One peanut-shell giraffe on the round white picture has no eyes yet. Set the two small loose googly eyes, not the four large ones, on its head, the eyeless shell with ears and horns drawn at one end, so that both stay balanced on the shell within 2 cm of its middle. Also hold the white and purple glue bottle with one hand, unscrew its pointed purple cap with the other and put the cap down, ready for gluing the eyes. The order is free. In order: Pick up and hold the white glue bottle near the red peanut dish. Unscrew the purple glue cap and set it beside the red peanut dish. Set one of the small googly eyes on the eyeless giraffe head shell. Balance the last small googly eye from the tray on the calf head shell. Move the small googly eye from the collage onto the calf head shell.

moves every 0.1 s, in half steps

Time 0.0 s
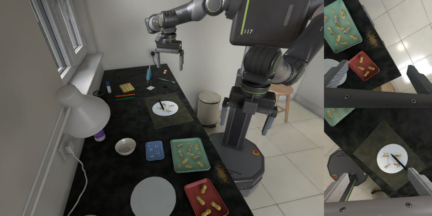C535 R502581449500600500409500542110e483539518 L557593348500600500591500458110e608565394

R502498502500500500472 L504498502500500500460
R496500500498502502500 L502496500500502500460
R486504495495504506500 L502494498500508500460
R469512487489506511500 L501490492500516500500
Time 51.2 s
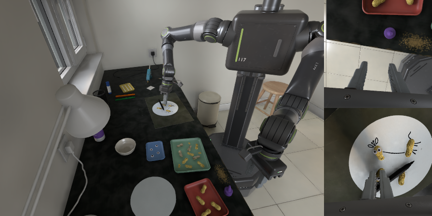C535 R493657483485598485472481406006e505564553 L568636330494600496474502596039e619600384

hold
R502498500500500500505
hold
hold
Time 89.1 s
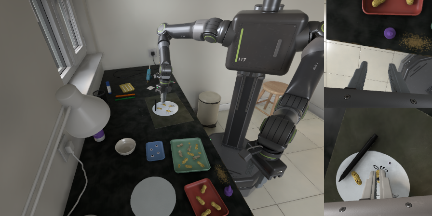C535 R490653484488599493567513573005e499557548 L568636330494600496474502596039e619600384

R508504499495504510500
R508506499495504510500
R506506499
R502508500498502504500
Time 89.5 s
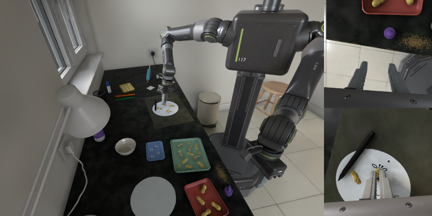C535 R491655484481598490568520571005e504563552 L568636330494600496474502597039e619600384

hold
hold
hold
R504500500
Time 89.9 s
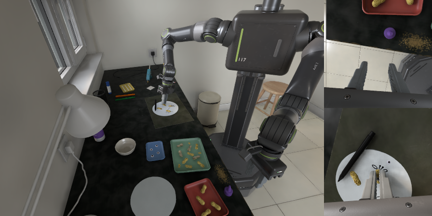C535 R491655483480597490568521570005e505565553 L568636330494600496474502596039e619600384

hold
R502502502
hold
R502500500
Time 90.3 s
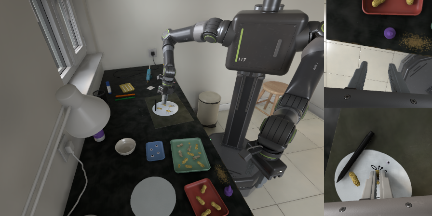C535 R491656484480597490568521570005e506567553 L568636330494600496474502596039e619600384

hold
hold
hold
R500498500
hold
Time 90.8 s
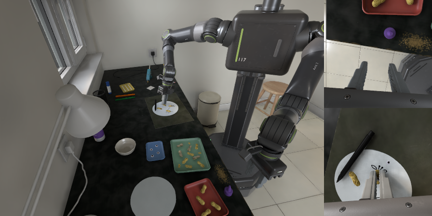C535 R491656483480597490568521570005e506567553 L568636330494600496474502597039e619600384

hold
hold
R502498500500500500510
R502498500500500500506
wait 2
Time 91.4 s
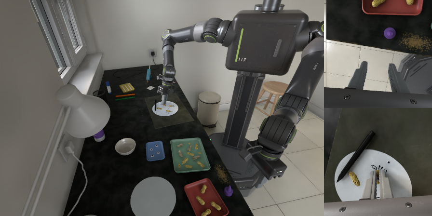C535 R491656483480597490568521570006e506567553 L568636330494600496474502597039e619600384

hold
hold
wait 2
R504492502
R504486502
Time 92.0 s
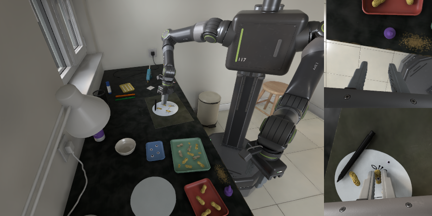C535 R491656483480597490568521570011e506566553 L568636330494600496474502597039e619600384

R501484508502500496500
R501488514505500492500
R498494524507500487500
R495498532510500481500
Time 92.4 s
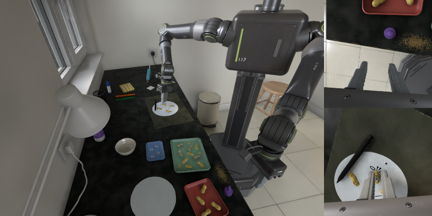C535 R491654486486599493569515571011e500556549 L568636330494600496474502596039e619600384

R495498532510500481500
R498498526510502483500
R498502518507502489500
R499508510503500494500
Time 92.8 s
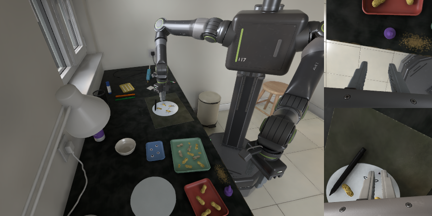C535 R490654491498600499571502570011e496549545 L568636330494600496474502597039e619600384

R501512506
R502510502
R502506500
R502500500
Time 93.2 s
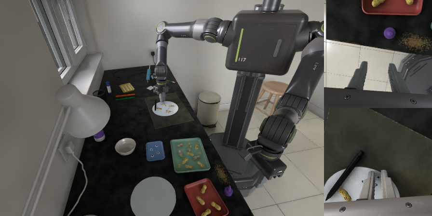C535 R489657492500600500571500571011e498555548 L568636330494600496474502597039e619600384

hold
hold
R502500502
R502502502
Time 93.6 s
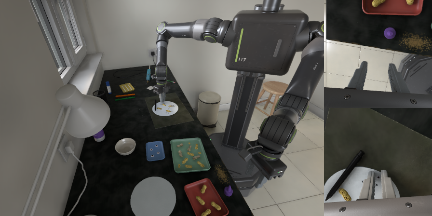C535 R489657492500600500571500571011e498555548 L568636330494600496474502596039e619600384

R502502502
R502500502
hold
hold
R502500500
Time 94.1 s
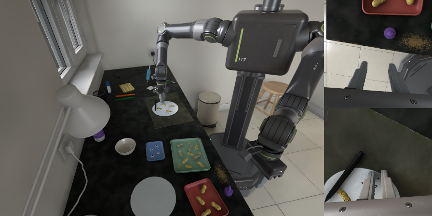C535 R489658492500600500571500571011e499556548 L568636330494600496474502597039e619600384

hold
hold
hold
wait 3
R502496502
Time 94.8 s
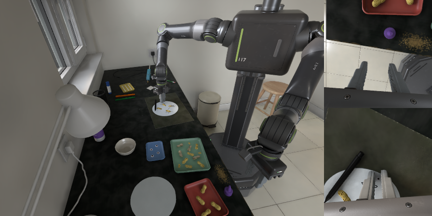C535 R489658492500600500571500571011e499557548 L568636330494600496474502597039e619600384

hold
hold
hold
R504498500500500500496
hold
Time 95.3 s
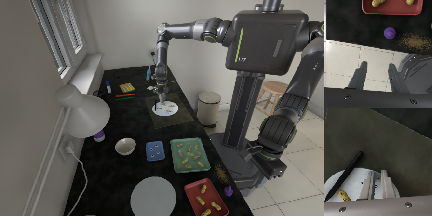C535 R489658492500600500571500571011e499556548 L568636330494600496474502596039e619600384

R502496500
hold
R502498502
hold
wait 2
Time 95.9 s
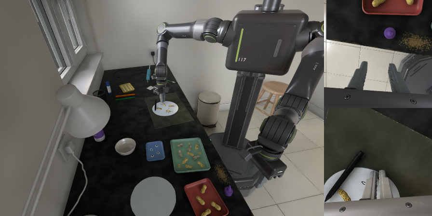C535 R489657492500600500571500571005e499556548 L568636330494600496474502596039e619600384

R502498502500500500506
hold
hold
hold
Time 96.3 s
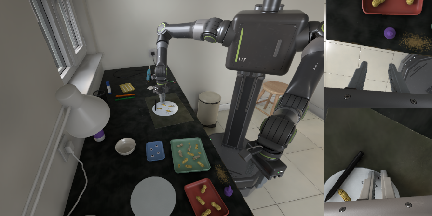C535 R489658492500600500571500571011e499556548 L568636330494600496474502596039e619600384

hold
hold
R502498500
hold
hold
